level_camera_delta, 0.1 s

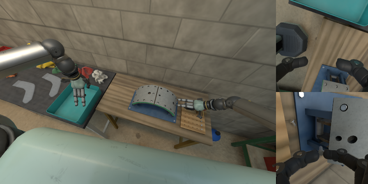R 364 727 345, -65 72 26, -72 -69 10, 5, tips 0 -14 129, 23 86 141, 0 10 131, -23 87 141. L -341 555 374, 1 100 0, 7 0 100, 45, tips 0 33 129, 23 -103 129, 0 -31 131, -23 -102 130. Base. Head 10 56. Camera 1649, 0 83 56, 100 0 0

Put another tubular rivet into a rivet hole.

R469490509512486515495t500503498i500500500m500496497r500499500 L500500500500500500499t500500500i500500500m500499501r500500500 B500500500
